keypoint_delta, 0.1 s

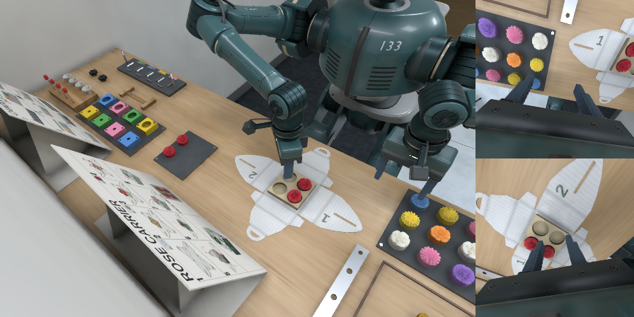R 65 594 471, 1 100 -1, -9 1 100, 42. L 293 541 366, 0 100 -1, -77 1 64, 79. Base. Camera 659, -7 76 65, 100 9 0

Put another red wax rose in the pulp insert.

R452497525500501502500500502 L500500500500500500500500500
